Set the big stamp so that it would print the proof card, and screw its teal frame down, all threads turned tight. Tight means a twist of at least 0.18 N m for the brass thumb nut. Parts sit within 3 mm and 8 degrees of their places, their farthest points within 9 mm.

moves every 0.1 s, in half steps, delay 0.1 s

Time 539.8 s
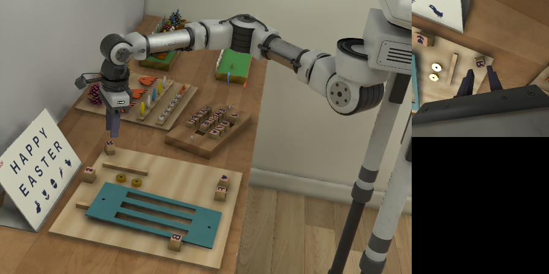C529 R465695601500600500459500591030e545630642

hold
hold
hold
hold
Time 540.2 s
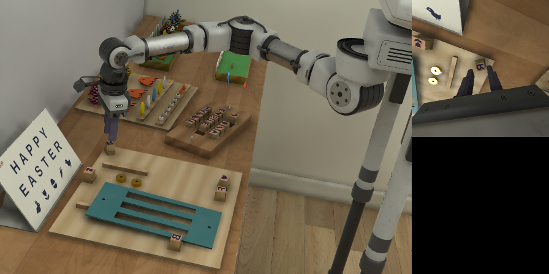C529 R464697601500600500460500591030e545631641

R500508500
R502518500
R502528500
R500534500
R500530500
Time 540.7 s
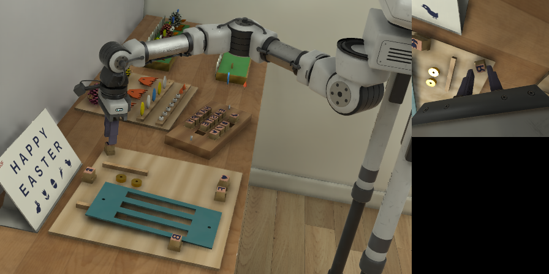C529 R464700601500600500459500591030e545632642

R500522500
hold
hold
R500500500500500500480
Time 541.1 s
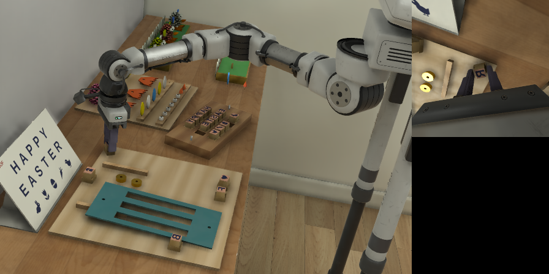C529 R464705601500600500460500591030e545635641

hold
hold
hold
hold
hold
